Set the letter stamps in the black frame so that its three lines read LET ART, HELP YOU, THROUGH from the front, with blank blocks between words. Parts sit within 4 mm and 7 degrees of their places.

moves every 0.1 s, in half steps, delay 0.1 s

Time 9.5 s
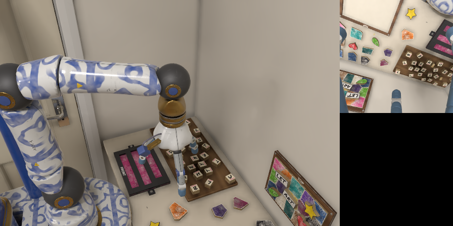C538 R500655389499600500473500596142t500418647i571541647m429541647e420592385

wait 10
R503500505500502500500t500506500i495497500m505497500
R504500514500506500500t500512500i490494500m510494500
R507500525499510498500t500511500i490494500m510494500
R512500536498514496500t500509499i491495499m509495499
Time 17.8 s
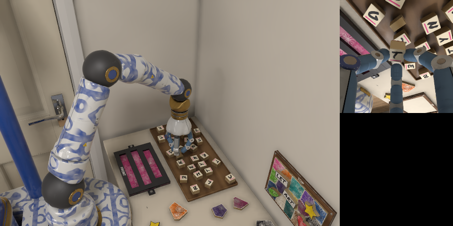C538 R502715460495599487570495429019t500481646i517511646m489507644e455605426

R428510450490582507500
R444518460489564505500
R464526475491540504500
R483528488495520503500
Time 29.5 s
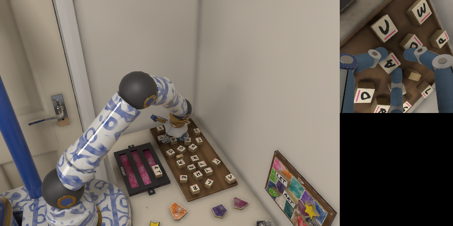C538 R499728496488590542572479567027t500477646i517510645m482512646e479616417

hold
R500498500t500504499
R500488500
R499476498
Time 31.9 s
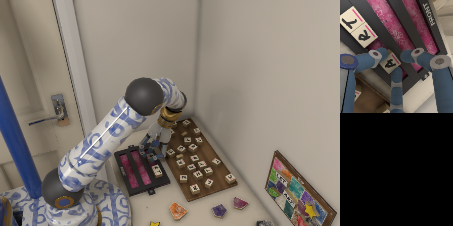C538 R477723465458589484428478566024t500478647i514508644m482511647e483618413

R502504499500498500500
R503508496500496500500
R503512496
R502514499502498499500
R500512500
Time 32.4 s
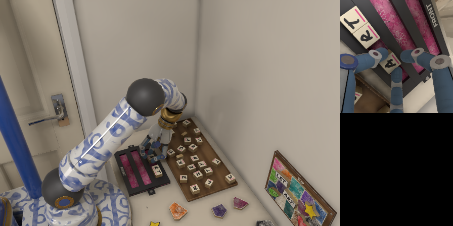C538 R477725465458589483427478565024t500478647i514508644m482511647e484619413

R500506500500500500500t500503499m503495498
R500504500t500501500m501498500
Rt500499500m499500500
Rt500499500i501501500m499501500
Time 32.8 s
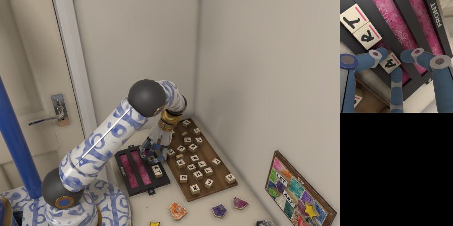C538 R477727465459590484427478564024t500478647i514508644m482511647e485620414

Rt500498500i502501500m498501500
Rt500498500i503502500m498501500
hold
Ri504502501m498501500
R499494498i505503502
R501486497m499500500
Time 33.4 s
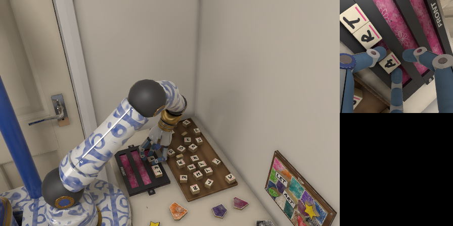C538 R477727465459590484427478564031t500475647i517510645m479513647e485620414

R504476500
R509474505500502496500t500498500i503502501m498500500
R527480516503506488500t500496500i504503501m497501500
R548488526505512482500t500497500
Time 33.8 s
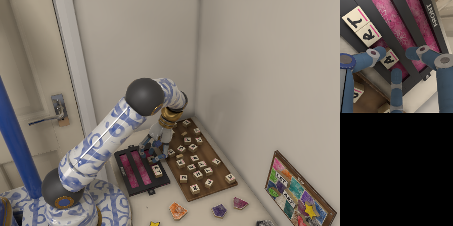C538 R479722465461591484427480565036t500474647i522513647m477513647e482617413

R564500534507516477500
R568508537508516474500
R551510529506512480500
R527508516504508489500
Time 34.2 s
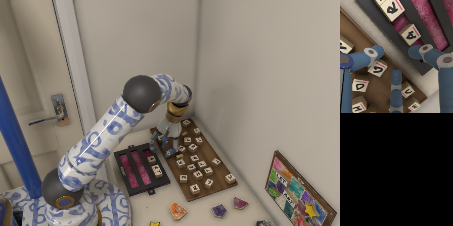C538 R491722472473596492431487571041t500471647i524515647m475514647e482617415

R511504506502504495500
hold
hold
hold
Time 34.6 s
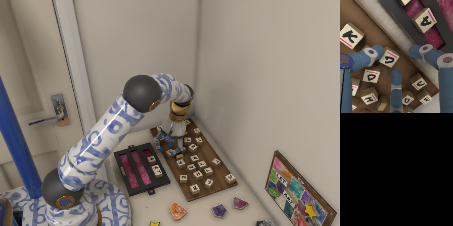C538 R495723474478597494433489574041t500471647i524515647m475514647e482618416

R498506501
R496512502
R497516499
R499516498t500504500i497498500m503498500
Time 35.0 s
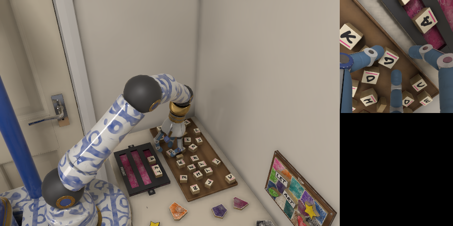C538 R494725475478597494433489574041t500471647i524515647m475514647e482618416

R500512500t500506500i495497500m505497500
R500508500t500506500m505497500
R500504500t500503499i496497499m504498499
Rt500505498i494496497m507496497
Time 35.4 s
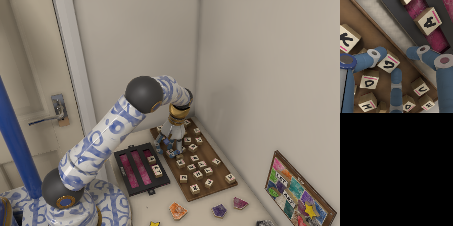C538 R494728474478597494433489574032t500476647i521512647m479512647e483619417

hold
Rt500505498i495497498
Rm504495498
hold
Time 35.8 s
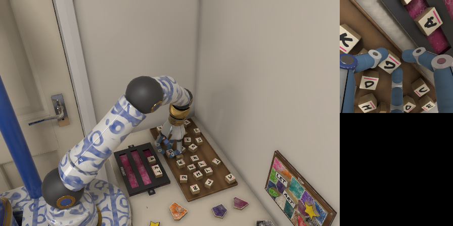C538 R494728474478597494433489574025t500478646i515509644m481512646e483620417

R500498500t500504499
R500490500
R499478498
R498466496
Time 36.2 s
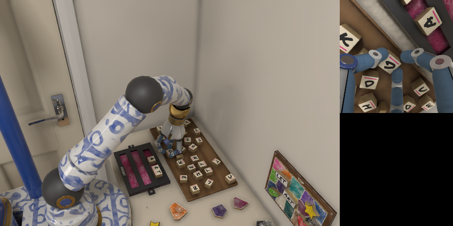C538 R494727475478597494433489574024t500478646i514508644m481512646e483619417

R492458493503502501500
R474458477
R453466456500502500500
R429480438500504500500
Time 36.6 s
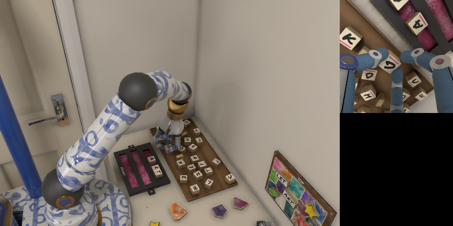C538 R492719472478597496434488574024t500478646i513508644m481512646e478614412

R413492422501504502500m503494498
R407498413499504503500
R407500415499504503500
R420508427499504503500
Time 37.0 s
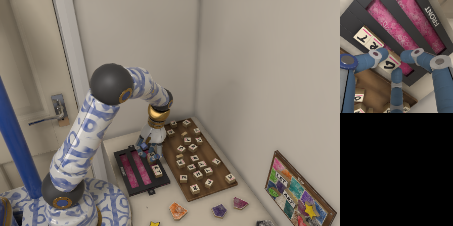C538 R475716456478597497436488576024t500478646i513508644m481512646e464602403

R437518441
R462524465499502503500
R481528482
R495524494
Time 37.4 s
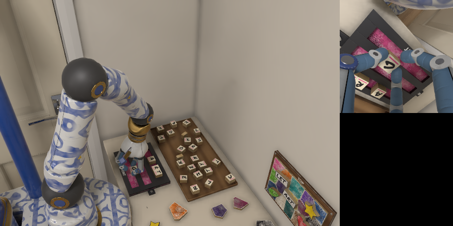C538 R461720444477597497438488578024t500478646i513508644m481511646e453596398

R499518498
hold
hold
R500500500
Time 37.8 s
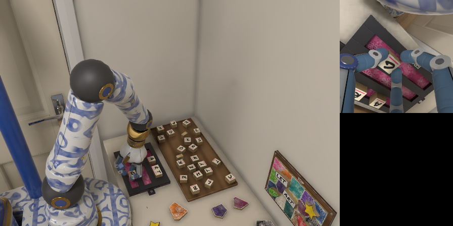C538 R460724443477597497438488578024t500478646i513508644m481511646e457598399

hold
hold
R497504499499496498500
R497508499500492496500
R497512499
